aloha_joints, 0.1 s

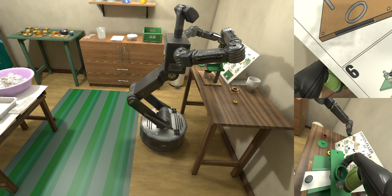R joints 114 35 -87 118 97 -61 30, 375 7 1017, 0 1 -100, 51 86 1, 45, tips 15 15 124, 23 75 125, 7 75 125, -10 43 56, -22 42 51. L joints 97 57 -106 74 83 -46 23, 619 395 841, 0 0 -100, -100 0 0, 38, tips 15 -20 125, 24 -74 125, 7 -73 125, -10 -40 66, -22 -39 60. Torso joints 308. Base. Camera -157 -1244 1476, -2 80 -60, 100 5 3
[1.690, 0.987, -1.855, 1.296, 1.444, -0.804, 0.400, 0.40, 0.015, -0.020, 0.125, 0.024, -0.074, 0.125, 0.007, -0.073, 0.125, -0.010, -0.040, 0.066, -0.022, -0.039, 0.060, 1.986, 0.604, -1.516, 2.061, 1.701, -1.070, 0.520, 0.47, 0.015, 0.015, 0.124, 0.023, 0.075, 0.125, 0.007, 0.075, 0.125, -0.010, 0.043, 0.056, -0.022, 0.042, 0.051, 0.308, 0.000, 0.000, 0.000]

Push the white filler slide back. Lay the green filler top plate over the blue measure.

[1.694, 0.988, -1.855, 1.306, 1.438, -0.808, 0.410, 0.40, 0.015, -0.020, 0.124, 0.024, -0.073, 0.125, 0.007, -0.074, 0.125, -0.010, -0.040, 0.066, -0.021, -0.039, 0.059, 1.985, 0.612, -1.515, 2.067, 1.702, -1.071, 0.519, 0.31, 0.016, 0.032, 0.121, 0.022, 0.065, 0.123, 0.006, 0.068, 0.123, -0.010, 0.042, 0.057, -0.022, 0.042, 0.051, 0.308, 0.000, 0.000, 0.000]
